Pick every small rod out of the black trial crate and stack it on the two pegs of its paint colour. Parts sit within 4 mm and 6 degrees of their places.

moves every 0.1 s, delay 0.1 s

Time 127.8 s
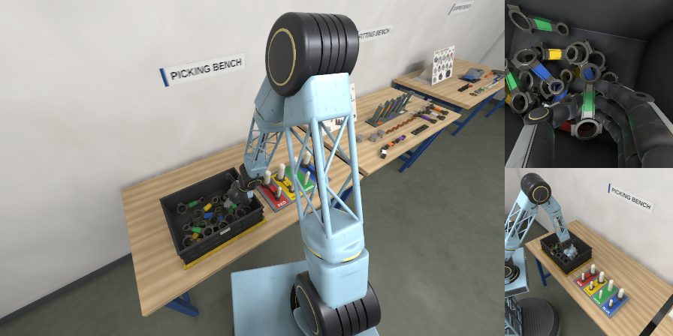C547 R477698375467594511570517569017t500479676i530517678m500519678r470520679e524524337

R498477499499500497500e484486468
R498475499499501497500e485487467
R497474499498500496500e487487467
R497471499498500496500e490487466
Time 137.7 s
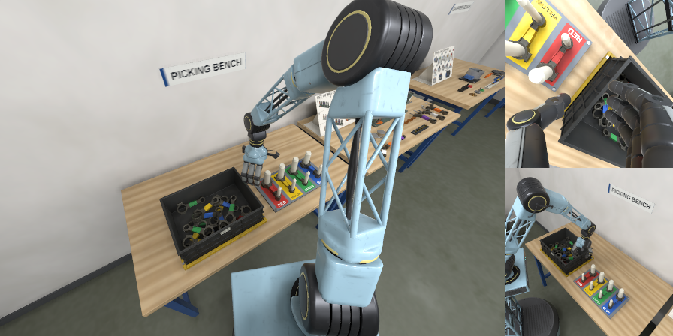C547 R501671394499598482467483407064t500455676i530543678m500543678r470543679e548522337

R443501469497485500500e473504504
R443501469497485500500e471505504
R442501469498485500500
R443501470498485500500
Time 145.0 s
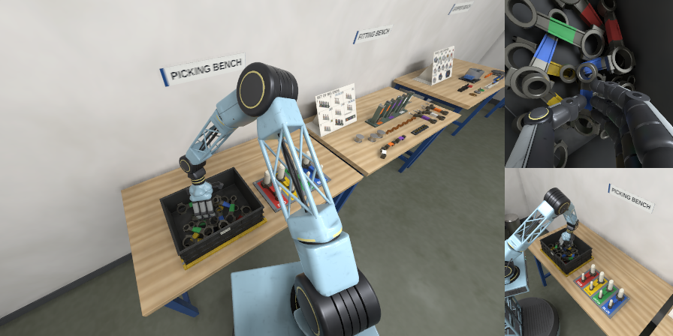C547 R447702365512593466509465407005t500483673i530509676m500511676r470513678e510551362

R504452501505500502500i500492497m500493498r500484494
R506442501507500502500t500519491
R505443502508500502500
R505453502507500502500
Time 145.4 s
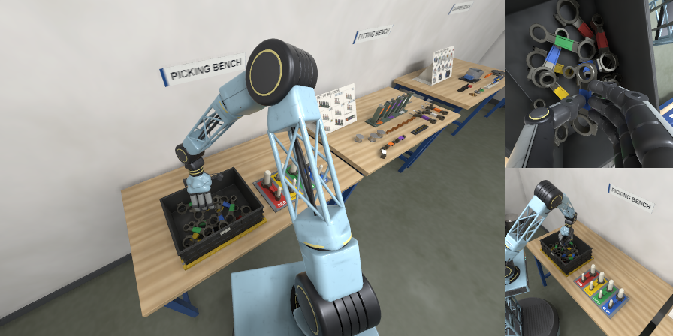C547 R448683365510596474509473404003t500482674i530508675m500509675r470510678e516538352

R504467501505500502500
R502483501
R500493501
hold
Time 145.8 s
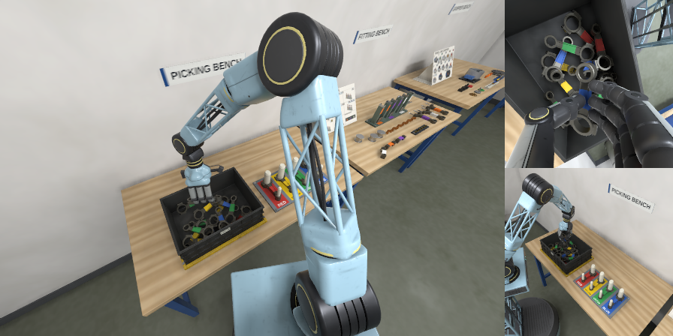C547 R449672366507598480510479403003t500482674i530508675m500509675r470510678e522527341

hold
hold
R502499501
R511499506502502501500
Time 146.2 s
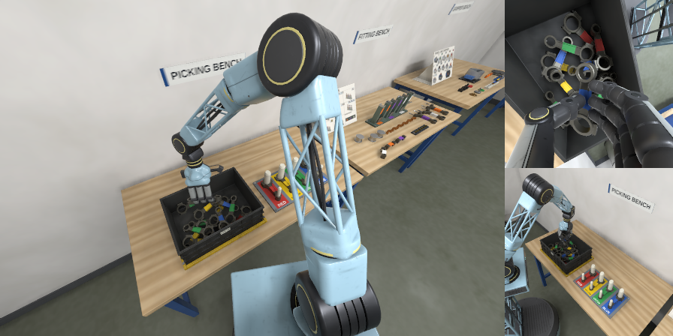C547 R449672366508598480510479403003t500482674i530508675m500509675r470510678e522528341

R522499511504504501500
R537499518507506501500
R548498525509507501500
R556498529510509500500
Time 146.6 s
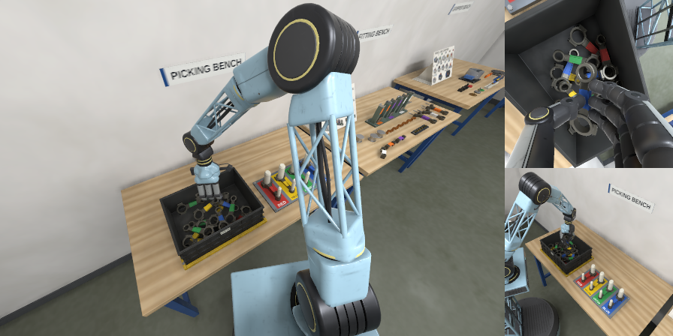C547 R460672372506599486504486401003t500482674i530508675m500509675r470510678e526524338

R559499530510511500500e519484478
R558500530509512500500
R558499531509513499500
R559499532508514498500
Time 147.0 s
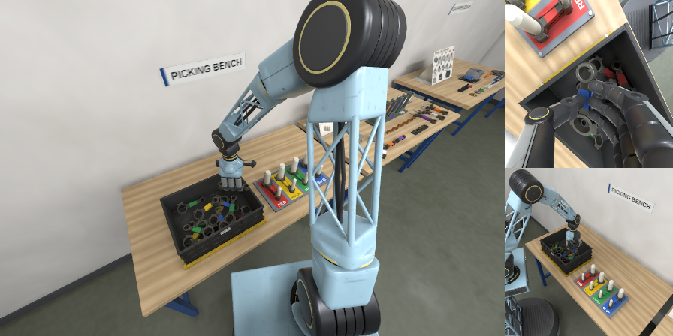C547 R483672385504600498488499401003t500482674i530508675m500509675r470511678e535518330

R559499531508514498500
R558500531508515498500
R559500531507515498500
R559500531507515497500
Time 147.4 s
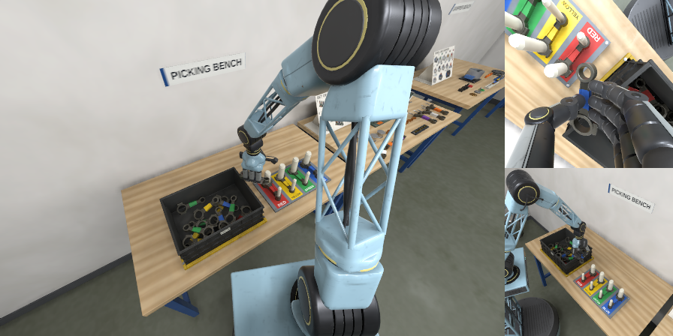C547 R507672398507599508468509406003t500482674i530508675m500509675r470511678e541516327

R558500532507515497500
R558500531507515496500
R558500532507514496500t500521490i500491497m500493497r500483493
R557500532507514495500
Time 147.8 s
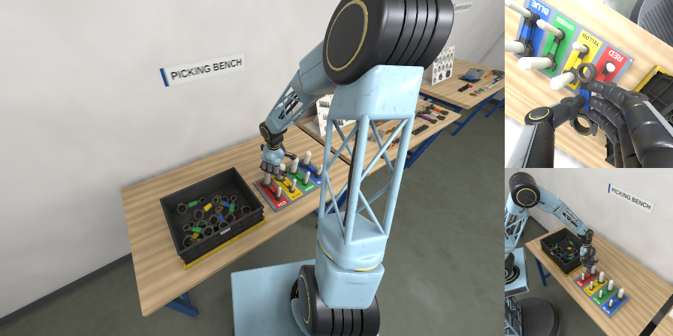C547 R532673411513598514449519416003t500482674i530508675m500509675r470511678e545517329

R557500532507515495500
R557499532507515495500
R558500532506515495500
R558501532505515494500e498513521
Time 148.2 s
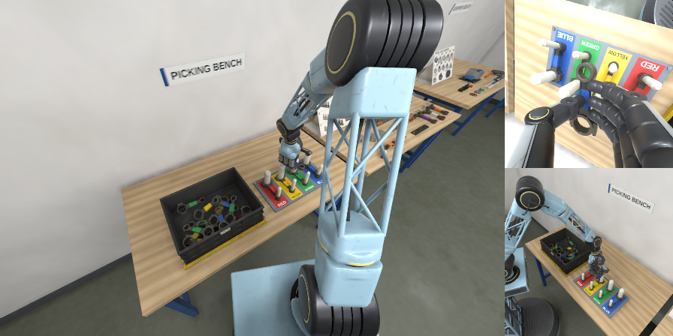C547 R556673425522596519434529430003t500482674i530507676m500508675r470510678e548520334

R556502532505514494500e497516523
R551506530504511495500
R548510527503509496500
R541513523503506498500
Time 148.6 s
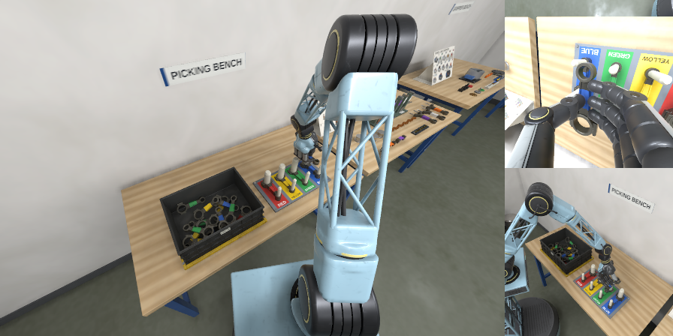C547 R578675437532593518425536445003t500482674i530507676m500508675r470510678e549526343

R530513518502503499500
R516508510501501499500
R506503504
R499499501
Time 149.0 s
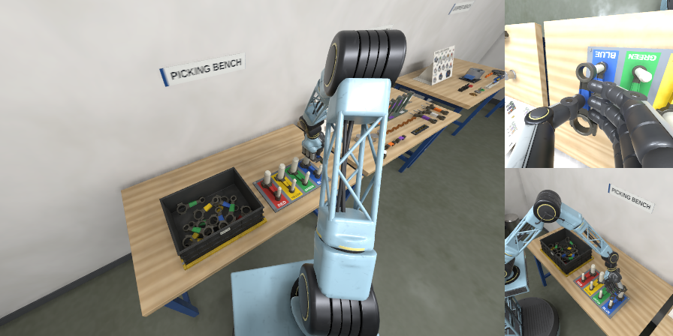C547 R589680443534592518423538449003t500482674i530507676m500508675r470510678e553533351

hold
hold
hold
R500505500501500501500
R501511501501500503500
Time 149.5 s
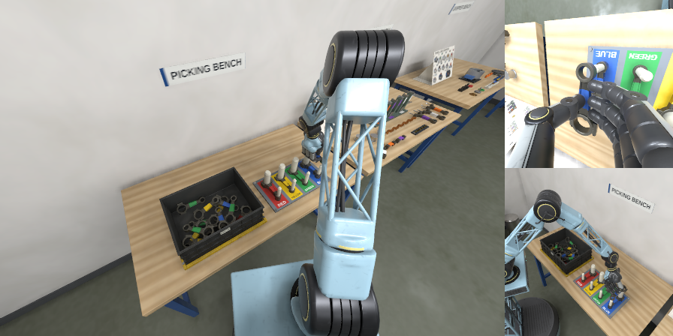C547 R589680444534592518423538449003t500482674i530507676m500508675r470510678e553533351

R501515501
R501516500
R499519499
R499524500
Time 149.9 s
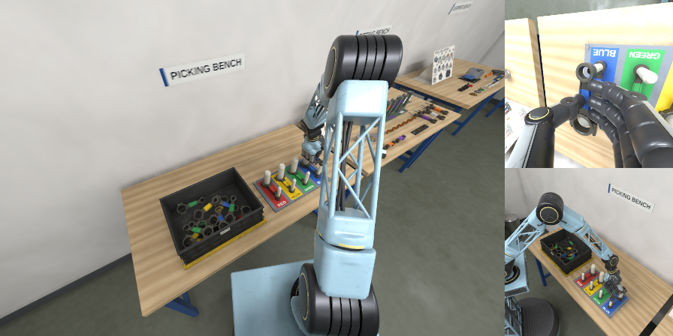C547 R589686444532593518422537449003t500482674i530507676m500508675r470510678e555535354

R500530500
R500532501501499500500
R500528500
R500522500t500517493i500494497m500495498r500487495
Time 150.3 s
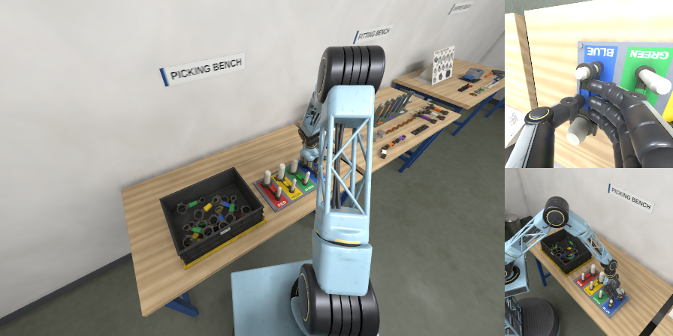C547 R590698444532593519422537449003t500482674i530507676m500508675r470510678e553542361

R500511500t500506498i500498499m500498499r500495498
R500503500500500500500t500499500i500501500m500501500r500500499
Rr500501500
Rt500499500i500501500m500501500
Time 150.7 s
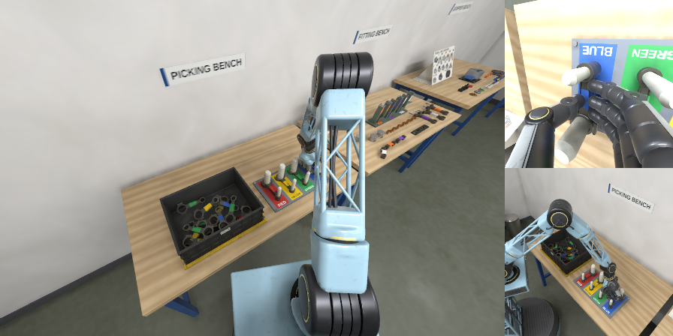C547 R590703444532593519422537449004t500481675i530507676m500509675r470511679e552545364

Rt500498500i500501500m500501500r500501500
Rt500496500i500503500m500503500r500503500
Rt500496500
R500501500t500496500
hold
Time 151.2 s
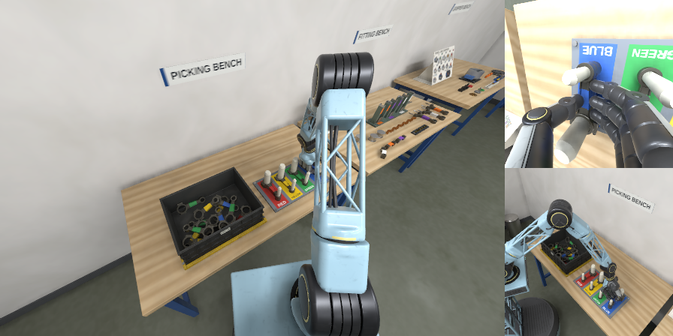C547 R589703444532593519422537449010t500478674i530510676m500511675r470514679e552545364

hold
hold
R500488500
R500474500
R500458499t500500501i500503501m500503501r500501500
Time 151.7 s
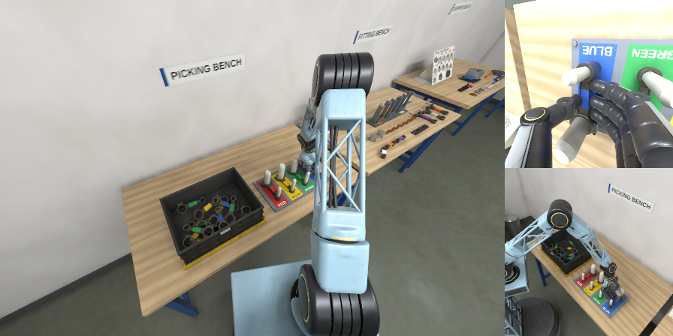C547 R589702444532593519422537449013t500476674i530511676m500512675r470515679e553545363

R500449499i500507501m500505501r500504499
R498443499500502501500i500508501m500506502r500505499
R493443496499507501500t500498501i500508501m500507502r500506500
R478458488498521503500t500495501i500509501m500509501r500508500
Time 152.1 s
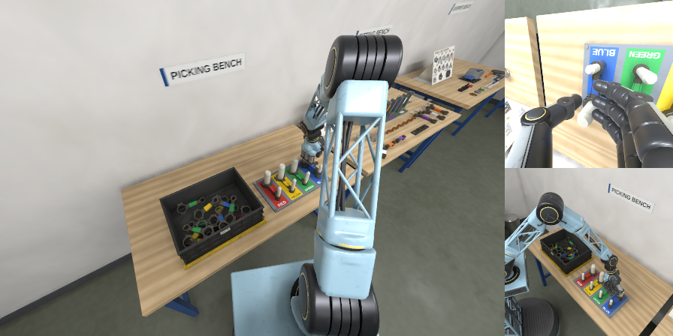C547 R589683444531593519422537449017t500476675i530516677m500516677r470518678e556534352

R462476480497536506500t500491501i500510501m500511501r500510500
R453491476497544507500t500489500i500512500m500512500r500511500
R454497474498547507500t500488500i500512500m500512500r500512500
R454501473499547508500t500488500i500512500m500512500r500512500
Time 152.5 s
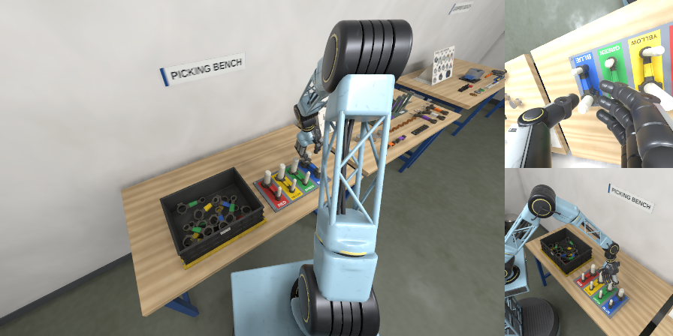C547 R577670436530595504406530486036t500469676i530528678m500528678r470528678e549528346

R453502472500547508500t500488500i500511500m500511500r500511500e481498498
R452501472501547508500t500492500m500508500e481495493
R451501472502547508500t500496500r500504500
R452501471504546507500
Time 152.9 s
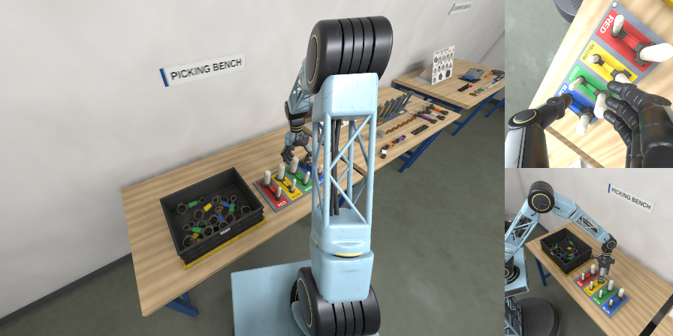C547 R557671424517598489414520548062t500456676i530541678m500541678r470541678e541527344

R454501471504546506500
R453500470505547506500
R453500471506546505500
R455500472507544504500
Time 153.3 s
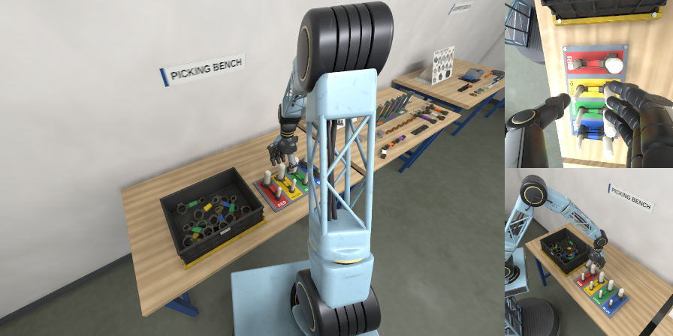C547 R538671413501599490461510591065t500455676i530542678m500543678r470542678e535522336

R457501473506541502500
R462501476505537501500
R467500479505532501500
R471499482505528500500
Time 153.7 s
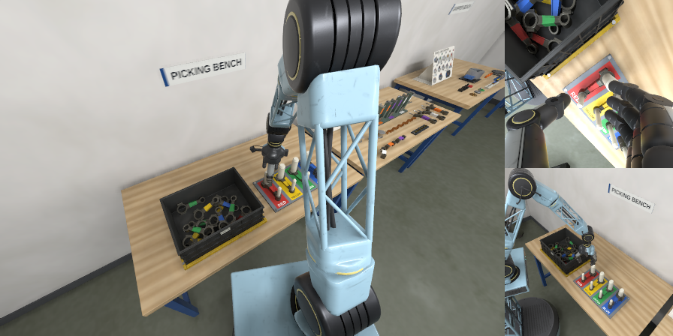C547 R520671402496600500519500598065t500455676i530542678m500543678r470542678e527516324

R472500482504526499500
R472500484503525499500
R474500484503524499500e484497483
R475500485503523498500e488497485
